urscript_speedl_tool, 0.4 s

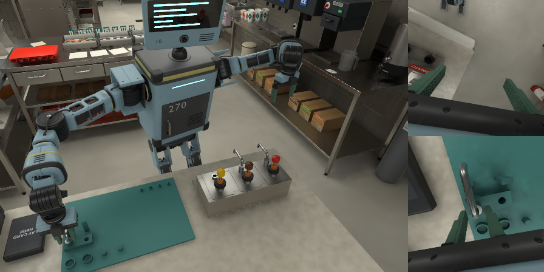R -459 844 524, 0 100 0, 94 0 34, 33. L 384 611 1129, 0 100 0, 84 0 54, 110. Base. Camera 906, 1 60 80, 100 -2 0

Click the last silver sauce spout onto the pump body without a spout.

speedl(in_tool([-0.001, 0.000, 0.038, 0.00, 0.00, 0.00]), a=5) # right
rq_move(179) # right
speedl(in_tool([0.000, 0.000, 0.000, 0.00, 0.00, 0.00]), a=5) # left
rq_move(0) # left
set_base([0.000, 0.000, 0.000])
